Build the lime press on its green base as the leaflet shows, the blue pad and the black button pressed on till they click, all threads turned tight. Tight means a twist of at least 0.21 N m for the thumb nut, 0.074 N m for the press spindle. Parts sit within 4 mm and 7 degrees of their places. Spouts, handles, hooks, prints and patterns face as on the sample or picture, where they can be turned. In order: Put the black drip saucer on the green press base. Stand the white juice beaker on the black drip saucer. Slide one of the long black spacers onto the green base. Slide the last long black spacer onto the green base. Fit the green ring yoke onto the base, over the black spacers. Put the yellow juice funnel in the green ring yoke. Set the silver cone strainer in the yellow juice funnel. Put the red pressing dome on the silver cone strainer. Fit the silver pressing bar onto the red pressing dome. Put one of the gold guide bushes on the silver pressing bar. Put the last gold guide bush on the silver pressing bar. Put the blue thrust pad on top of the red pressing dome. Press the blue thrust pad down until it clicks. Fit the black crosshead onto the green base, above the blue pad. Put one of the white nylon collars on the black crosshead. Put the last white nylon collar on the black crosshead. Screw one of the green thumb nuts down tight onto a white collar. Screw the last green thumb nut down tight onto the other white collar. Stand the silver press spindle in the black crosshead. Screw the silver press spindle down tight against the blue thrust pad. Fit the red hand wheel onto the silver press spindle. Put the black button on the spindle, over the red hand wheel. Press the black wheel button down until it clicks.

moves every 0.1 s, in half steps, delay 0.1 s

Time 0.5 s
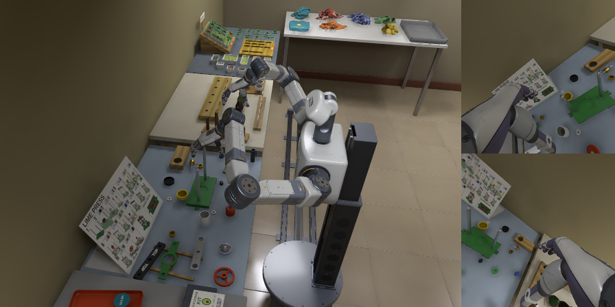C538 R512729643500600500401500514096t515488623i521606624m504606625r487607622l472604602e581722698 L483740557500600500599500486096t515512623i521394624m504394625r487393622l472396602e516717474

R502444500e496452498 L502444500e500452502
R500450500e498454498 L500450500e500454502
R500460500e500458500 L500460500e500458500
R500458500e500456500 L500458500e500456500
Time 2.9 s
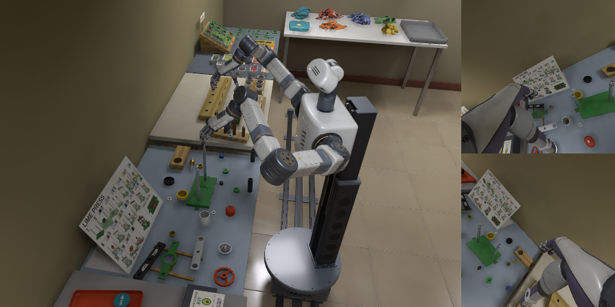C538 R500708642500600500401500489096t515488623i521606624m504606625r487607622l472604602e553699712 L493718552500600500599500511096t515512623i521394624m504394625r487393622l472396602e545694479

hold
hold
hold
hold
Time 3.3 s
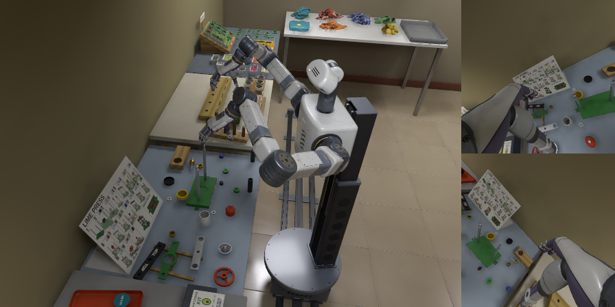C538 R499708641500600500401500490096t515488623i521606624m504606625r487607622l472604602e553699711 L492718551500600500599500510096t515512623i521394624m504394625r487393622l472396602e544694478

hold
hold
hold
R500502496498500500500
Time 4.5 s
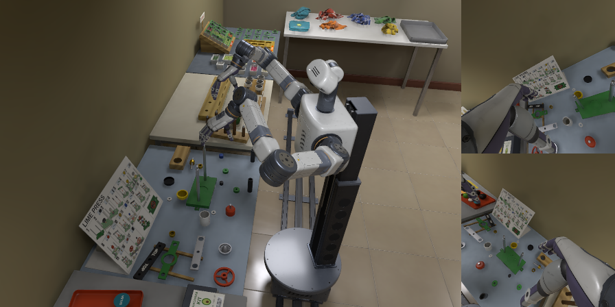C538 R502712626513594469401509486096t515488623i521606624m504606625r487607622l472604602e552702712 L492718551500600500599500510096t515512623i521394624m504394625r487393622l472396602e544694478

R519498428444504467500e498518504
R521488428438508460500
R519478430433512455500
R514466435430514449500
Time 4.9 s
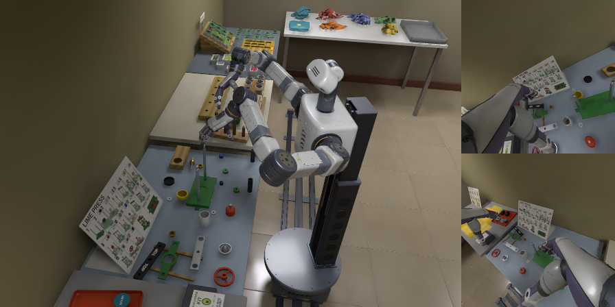C538 R507709609532567434405527482096t515488623i521606624m504606625r487607622l472604602e551705713 L492718551500600500599500510096t515512623i521394624m504394625r487393622l472396602e544694478

R505454442427518440500e501524506
R494446455426522432500e503524506
R478440469423524424500e503526506
R459438487422528418500e501528504
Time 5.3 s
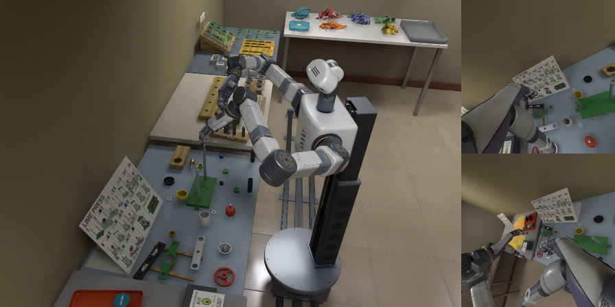C538 R508699598539516409418551474096t515488623i521606624m504606625r487607622l472604602e551711714 L492718551500600500599500510096t515512623i521394624m504394625r487393622l472396602e544694478

R437446506422532414500e503526504
R420460526421534409500e507528507
R404478544421534406500e507528507
R396498556421534404500
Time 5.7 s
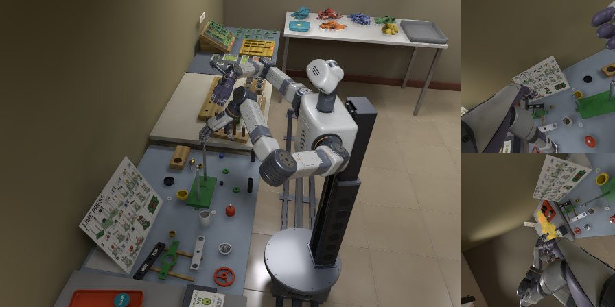C538 R492684600499442419455573448096t515488623i521606624m504606625r487607622l472604602e552716715 L492718551500600500599500510096t515512623i521394624m504394625r487393622l472396602e544694478

R409508547425532410500
R441502519427522422500
R470494494430514433500
R481500490428510433500
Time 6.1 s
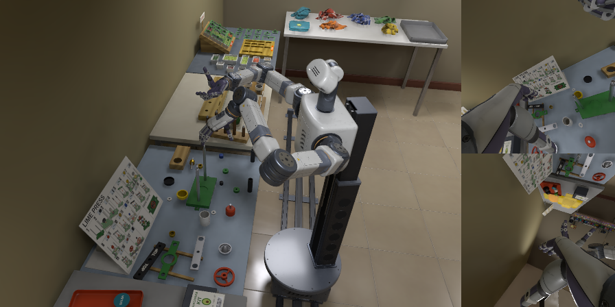C538 R474684609444426463484554417096t515488623i521606624m504606625r487607622l472604602e550722714 L492718552500600500599500510096t515512623i521394624m504394625r487393622l472396602e544694478

R476512501423508424500e460528469
R466532516416508411500e465524471
R465552522415510403500e469524474
R474574517418512401500e471526474
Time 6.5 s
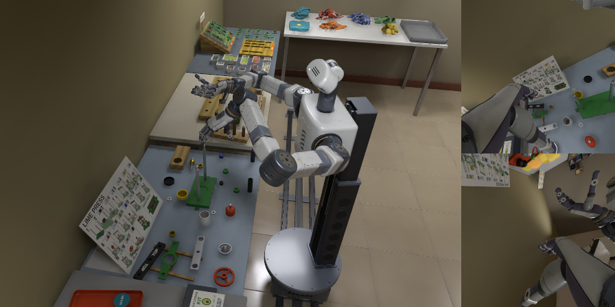C538 R466689612407462502496505400096t515488623i521606624m504606625r487607622l472604602e542728708 L492718551500600500599500510096t515512623i521394624m504394625r487393622l472396602e544693478

R484592514424514402500
R494602513431518403500
R509606511437522404500
R523600507447526411500
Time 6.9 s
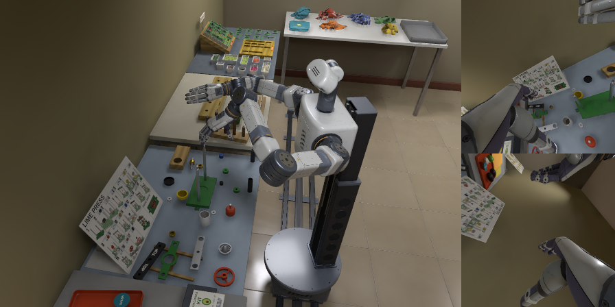C538 R464712615408537514472462412096t515488623i521606624m504606625r487607622l472604602e537733703 L492718551500600500599500510096t515512623i521394624m504394625r487393622l472396602e544694478

R536594504456528418500
R544584501463526423500
R550570502470526432500
R552558502475526438500
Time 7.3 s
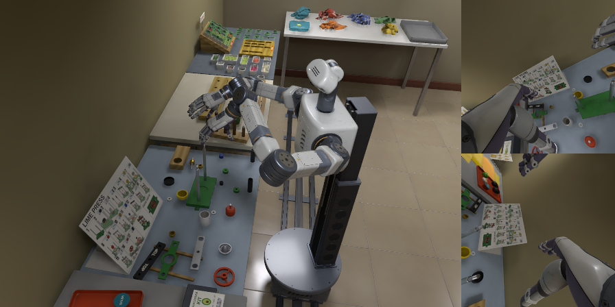C538 R473733616447584508434465433096t515488623i521606624m504606625r487607622l472604602e534736700 L492718551500600500599500510096t515512623i521394624m504394625r487393622l472396602e544694478

R552548502483524445500
R546538502488520452500
R540530501491518461500
R536522502494514469500
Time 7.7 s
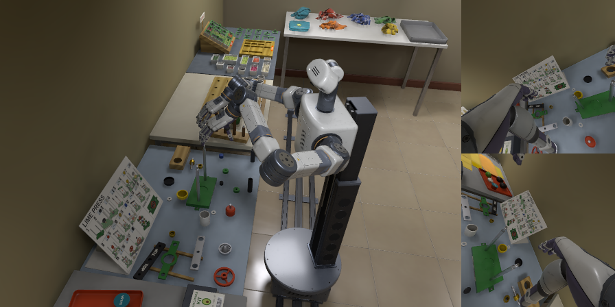C538 R485743616483599502415487449096t515488623i521606624m504606625r487607622l472604602e533738698 L492718551500600500599500510096t515512623i521394624m504394625r487393622l472396602e544694478

R530516504495512475500
R520510502498508482500
R510506501499504490500
R504502499
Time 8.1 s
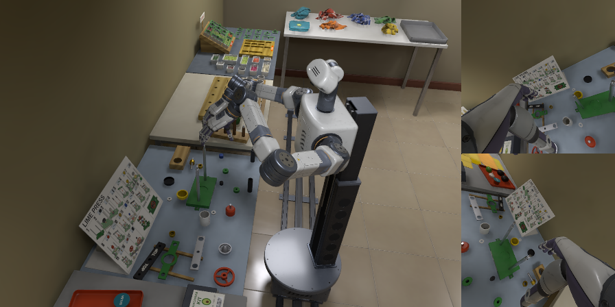C538 R491746616499600500410499456096t515488623i521606624m504606625r487607622l472604602e532738698 L492718551500600500599500510096t515512623i521394624m504394625r487393622l472396602e544694478

hold
hold
hold
L505522489500508500500
L511546477500516500500
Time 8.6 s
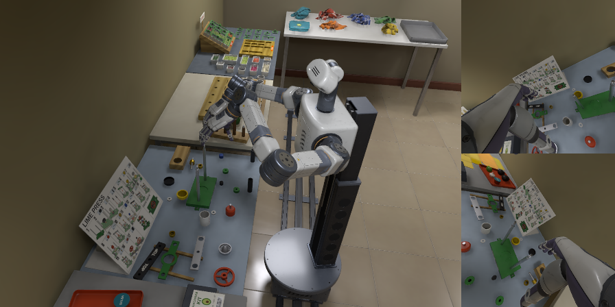C538 R491746616500600500410500456096t515488623i521606624m504606625r487607622l472604602e532738698 L492718551500600500599500510096t515512623i521394624m504394625r487393622l472396602e544694478

L517568464500524500500
L521578458500528500500
R500500500 L524584457500530500500
L521580460500528500500
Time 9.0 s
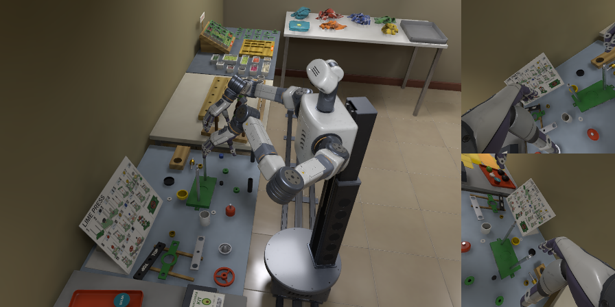C538 R491746616500600500410500456096t515488623i521606624m504606625r487607622l472604602e532738698 L496733544500600500600500492096t515512623i521394624m504394625r487393622l472396602e550703468

L518568468500524500500
L515552476500518498500
L508528485500510500500
hold
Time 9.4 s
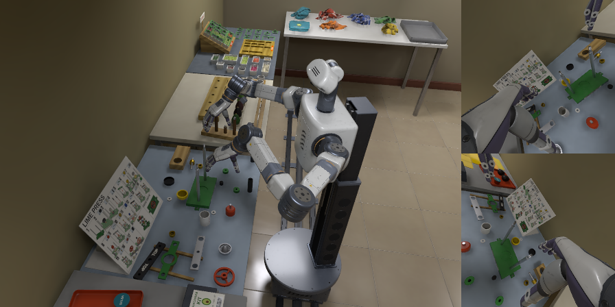C538 R491746616500600500410500456096t515488623i521606624m504606625r487607622l472604602e532738698 L500746537500600500597500476096t515512623i521394624m504394625r487393622l472396602e559714459

hold
hold
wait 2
Lr500502500
Li501500500m501500500r500520501l501508504
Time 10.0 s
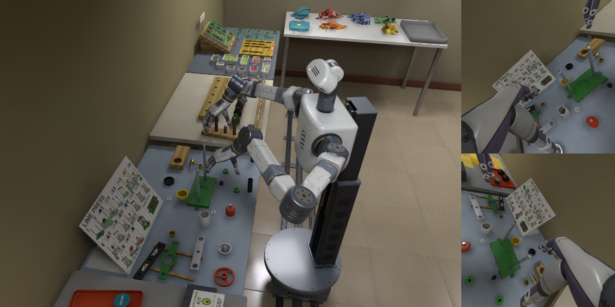C538 R491746616500600500410500456096t515488623i521606624m504606625r487607622l472604602e532738698 L500747537500600500597500476096t515512623i521394624m504394625r487393622l472396602e560715458

Li502500500r501552487l503537506
Li502500500m502500500r502562457l507561486
Lr502542447l506554460
Lr502515460l505527455
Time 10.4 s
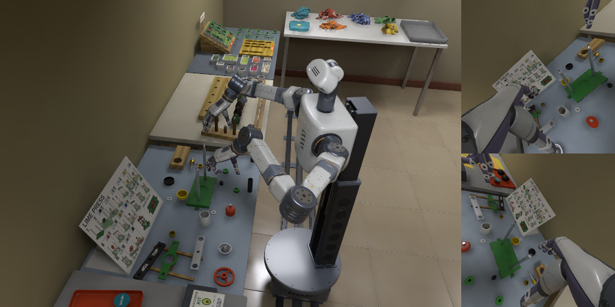C538 R491746616500600500410500456096t515488623i521606624m504606625r487607622l472604602e532738698 L499747537500600500597500476096t515512623i523395624m505394625r488445607l474434607e560715458

Lr501502487l501504473
Lr500500498l500500491
Lr500500498
Rr500499500 Lr500499497l500500498
Ri501500500m501500500r500480501l501492504 Lr500500498
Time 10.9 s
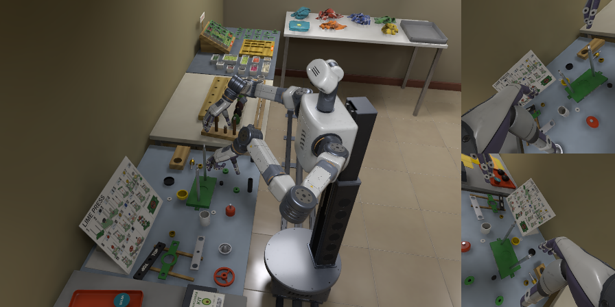C538 R491746616500600500410500456096t515488623i521606624m504606625r487607622l472604602e532738698 L499746537500600500597500476096t515512623i523394624m506394625r490460569l479462563e560715458

Ri502500500r501448487l503463506 Lr500500498l500500498
Ri502500500m502500500r502437457l507439486 Lr500500499l500500498
Rr502458447l506445457
Rr502485460l504473453
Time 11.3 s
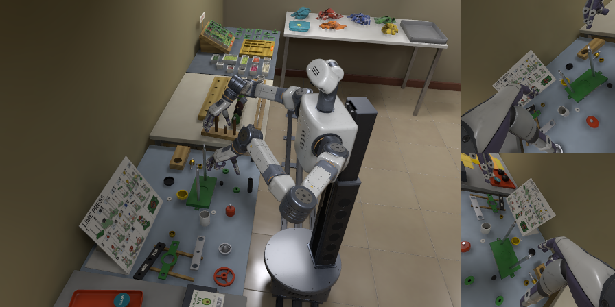C538 R491746616500600500410500456096t515488623i522605624m505606625r488568617l474580609e532738698 L500746537500600500597500476096t515512623i523394624m506394625r490460566l479461561e560715458

Rr501499487l500496472
Rr500500498l500501493
R500496502502502498500t500505501i501493501m500494500r500500497l501501497
R501470512507506495500t500511501i501492501m500489500
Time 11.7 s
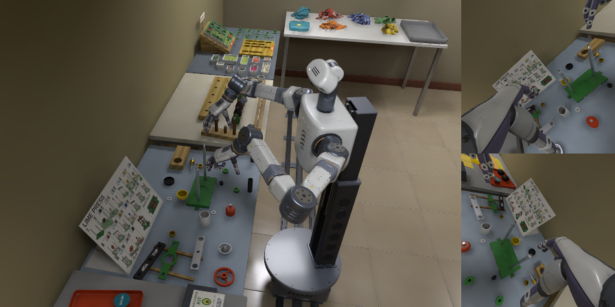C538 R491746616500600500410500456096t515488623i523606624m506606625r490540570l478539562e532738698 L500747537500600500597500476096t515512623i523394624m506394625r490460566l478461560e560715458

R499442522513510490500t500508501i500493501r500500497e478444485
R494418530520512482500t500506500i500496500m500495500e474406483
R484406528523512479500t500504501i500497500e477384477 Le502494500
R458416511521508480500t500511501i500494500m500496500r500501498l500500498e477382461
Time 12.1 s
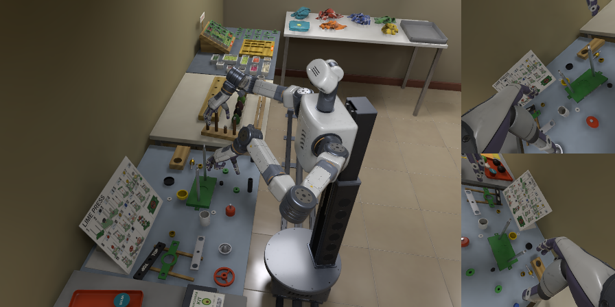C538 R491739620505600506408507461085t515497624i524597626m506596625r490540566l479539560e528728695 L499747537500600500597500476096t515512623i523394624m506394625r490460566l478461560e560715458

R433444488518504484500t499500500i500499500m500499500r500501500l500499500e476398449
R420488464509496493500t500497499i500501500r500500501l500500501e474440446
R416526447500490500500r500500501l500500501e472486450
R421552440495488505500
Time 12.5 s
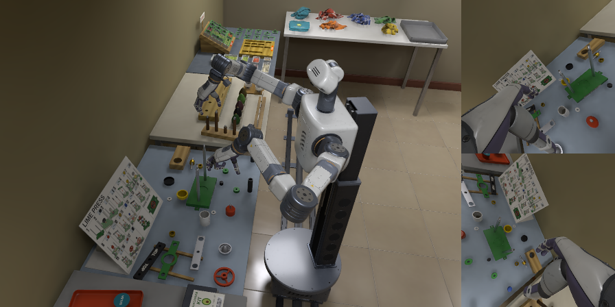C538 R480724620519596520409525467078t515501625i524594626m506594625r490541566l479539559e524707686 L500746537500600499597500476096t515512623i523394624m506394625r490460566l478461560e561714458

R427562439491488509500
R429564437489486511500
R429566437489486511500
R429566437489486509500
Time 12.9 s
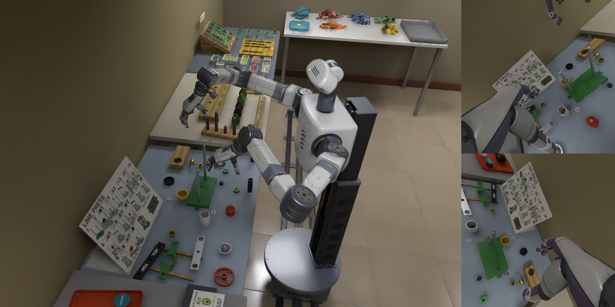C538 R464735607514598517412520458081t515498624i524595626m506595625r490541566l479539560e517712676 L500746537500600499597500476096t515512623i523394624m506394625r490460566l478461560e561714458

R430568435489484509500
R429568437489484509500
R431570439489486509500
R432574445487486508500
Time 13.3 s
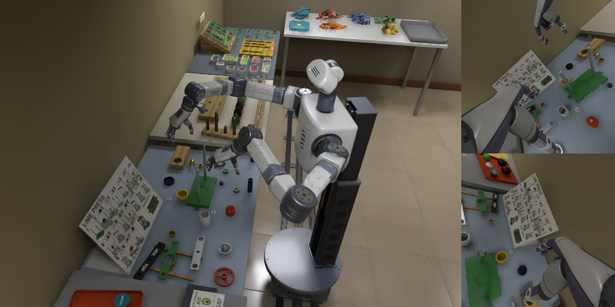C538 R450747595508599512415513449081t515498624i524595626m506595625r490541566l479539560e513720665 L499747537500600499597500476096t515512623i523394624m506394625r490460566l478461560e561714458

R435582454487486506500
R438592466489486507500
R444598481491488507500
R454604500491490505500
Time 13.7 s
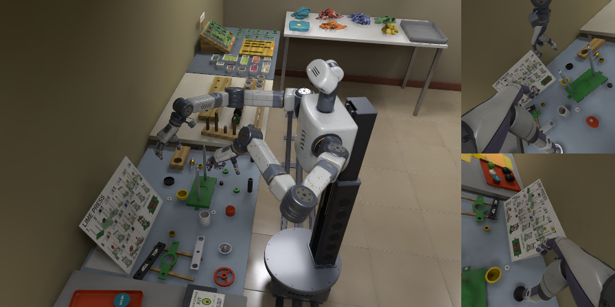C538 R435764584503600504421505439081t515498624i524595626m506595625r490541566l479539560e510729654 L500747537500600500597500476096t515512623i523394624m506394625r490460566l478461560e561714458

R464608518492492503500
R475608535494494503500
R484606546
R493598560e513546526
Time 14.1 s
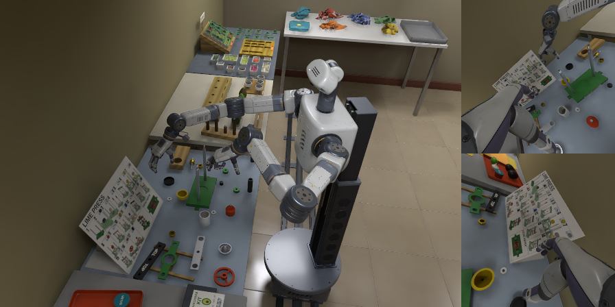C538 R426786587501600500425500434081t515498624i524595626m506595625r490541566l479539560e511741649 L499747537500600500597500476096t515512623i523394624m506394625r490460566l478461560e561714458

R500594566e516542534
R503590571502500500500e518540534
R505588569e519540527
R505576559e516532520
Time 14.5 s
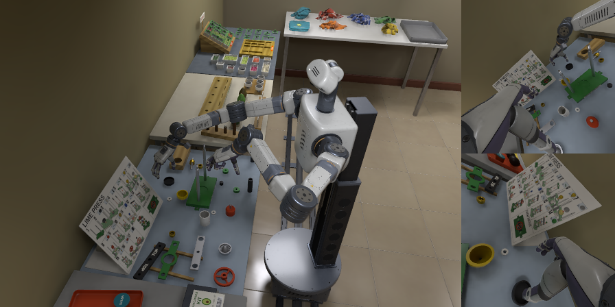C538 R426804598500600499425499434081t515498624i524595626m506595625r490541566l479539560e515750655 L499747537500600500597500476096t515512623i523394624m506394625r490460566l478461560e561714458

R504558545
R503532525
R501510508
hold
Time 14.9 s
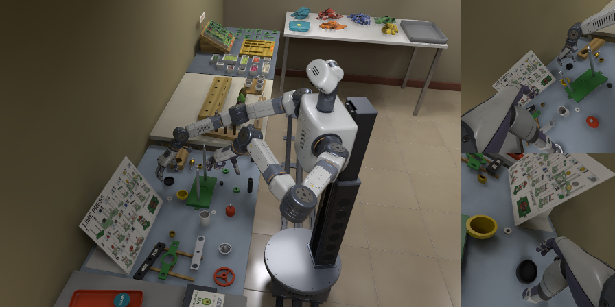C538 R427818610500600500425500434081t515498624i524595626m506595625r490541566l479539560e517755658 L499747537500600500597500476096t515512623i523394624m506394625r490460566l478461560e561714458

hold
R498518498t500507500i500495500m500495500
R498538498
R500542498t500507500m500495500
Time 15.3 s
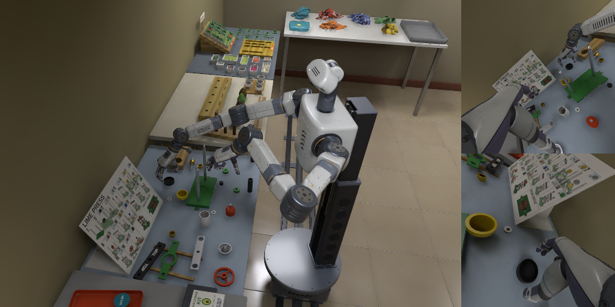C538 R427821610500600500425500434076t515501624i524592626m506592625r490541566l479539560e517756658 L500746537500600500597500476096t515512623i523394624m506394625r490460566l478461560e561714458

R498534500t500506500i500496500m500495500
R500526498t500506500i500495500m500495500
R500522500t500506500m500495500
R500512500t500505500i500495500m500495500
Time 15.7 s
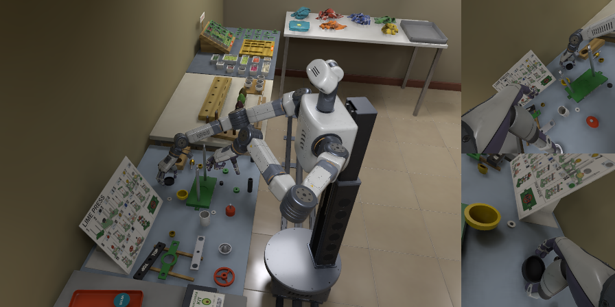C538 R426828610500600500425500434062t515509624i524587625m506586625r490541566l479539560e518758653 L499747537500600500597500476096t515512623i523394624m506394625r490460566l478461560e561714458

Rt500504500i500495500m500495500
Rt500504500i500495500m500495500
Rt500504500i500495500m500495500
Rt500499500i500495500m500495500
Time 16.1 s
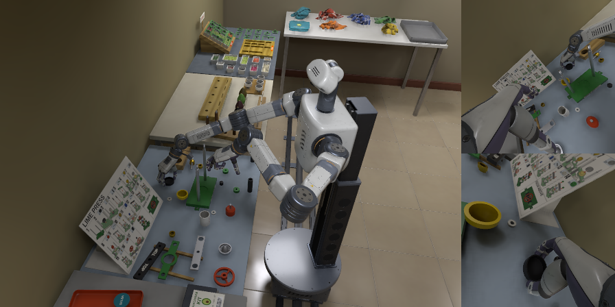C538 R426829609500600500425500434053t515513624i524581626m506581625r490541566l479539560e518759652 L500746537500600500597500476096t515512623i523394624m506394625r490460566l478461560e561714458

Rt500503500i500499500m500499500
Rt500511499i499497499m500496499r500500498l500500498
Rt501519497i499494499m500494498r500500497l501500497
Rt501520497i499492499m500492498
Rt501519497i499490499m500490498r500500497l501501497
R500498500i499489499r500500497
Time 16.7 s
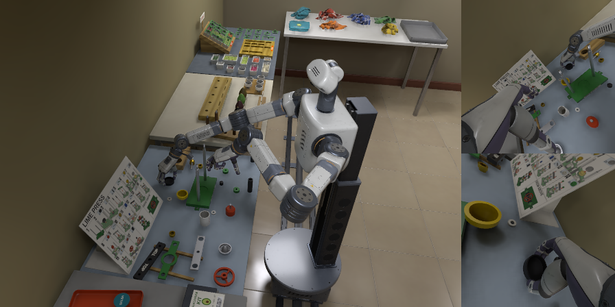C538 R426829610500600500425500434049t515515624i524580625m506580625r490540564l479539557e518759652 L500747537500600500597500476096t515512623i523394624m506394625r490460566l478461560e561714458

R500486500l500500498
R498468498t502519497r500500497l500500498
R498446484500508500500
R500432468500518498500r500501497l500501498
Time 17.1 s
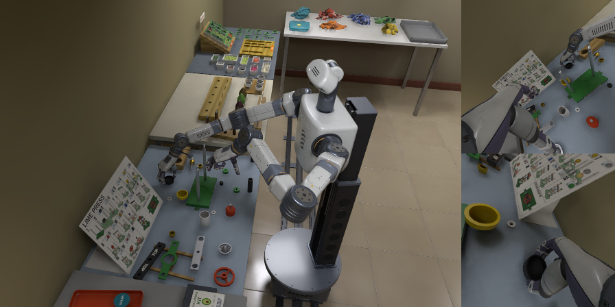C538 R426826610500600500425500434049t515515624i524579625m506579625r490540561l479540554e518758654 L499747537500600500597500476096t515512623i523394624m506394625r490460566l478461560e561714458

R500434452500528496500
R501444442499534496500
R504446436498538498500r499501498l500501498e484468484
R510448439499538496500
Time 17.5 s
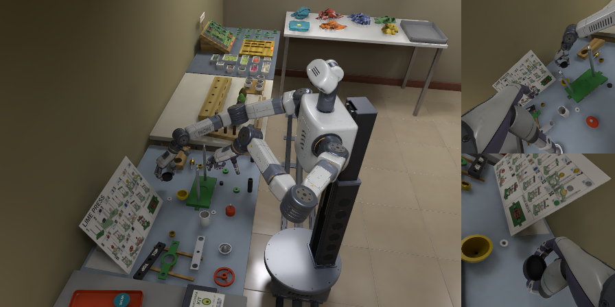C538 R426813601502600500415502448049t515515624i524579625m506579625r490541558l479541552e516753655 L500746537500600500597500476096t515512623i523394624m506394625r490460566l478461560e561714458

R523448442499538494500
R538450450499538492500r500501499
R558450459501538492500
R573456467501536490500
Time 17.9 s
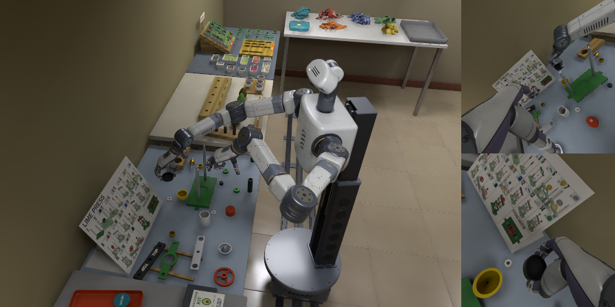C538 R431802589505600498404505473049t515515624i524579625m506579625r490542556l478542551e513747652 L499747537500600500597500476096t515512623i523394624m506394625r490460566l478461560e561714458

R585468478499536490500
R590484491499536490500e503500523
R585512500501536494500e507512521
R575536509502536500500e510524517
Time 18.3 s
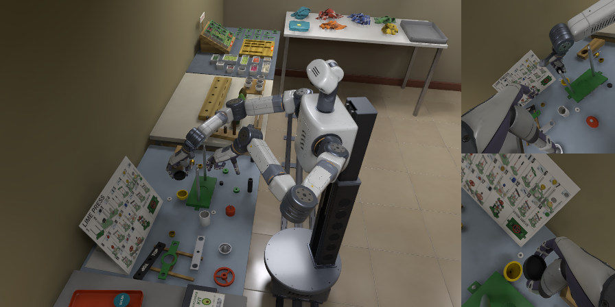C538 R448795584510599496401510499049t515515624i524579625m506579625r490543556l478542551e514746656 L500747537500600500597500476096t515512623i523394624m506394625r490460566l478461560e561714458

R566558516504536502500e515536512
R560568520505536505500e515542506
R552576521505536507500e518544502
R548580522507534509500
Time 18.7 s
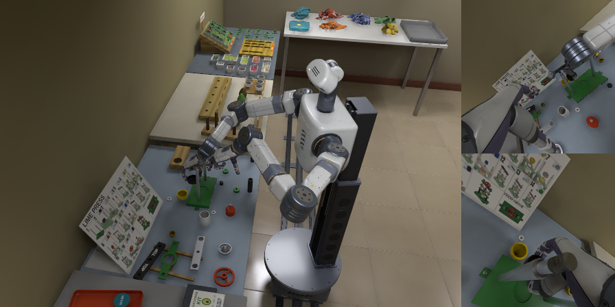C538 R463805586507600496404508525049t515515624i524579625m506579625r490543556l478542551e516753659 L499746537500600500597500476096t515512623i523394624m506394625r490460566l478461560e561714458

R538572521507528509500
R530560516507522507500
R515532510504514502500
R506512503
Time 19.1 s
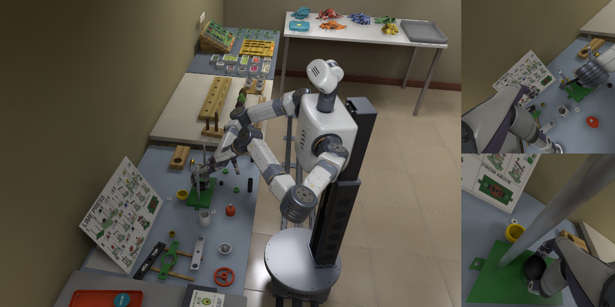C538 R471820591500600500411500545049t515515624i524579625m506579625r490543556l478542551e520762658 L500746537500600500597500476096t515512623i523394624m506394625r490460566l478461560e561714458

hold
hold
R502508496
R503516494498500502500
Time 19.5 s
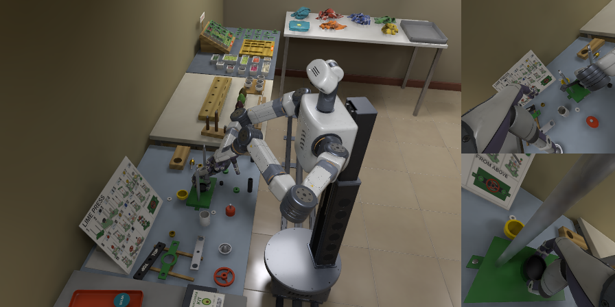C538 R471822591500600501412500548049t515515624i524579625m506579625r490543556l478542551e521763657 L500747537500600500597500476096t515512623i523394624m506394625r490460566l478461560e561714458

R502522496
R500518500
R500514502
hold
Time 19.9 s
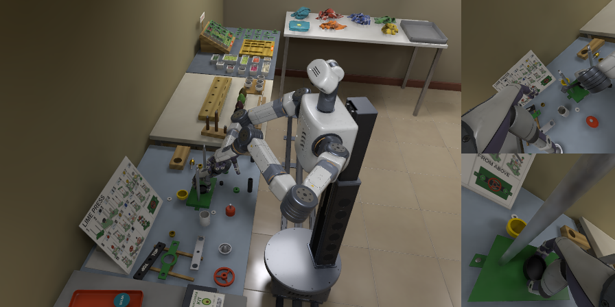C538 R472824590499600499412500548049t515515624i523579625m506579625r490543556l478542551e521764657 L500746537499600500597500476096t515512623i523394624m506394625r490460566l478461560e561714458

R500514502500500498500
hold
R500514502
hold
R500512502
R500502502
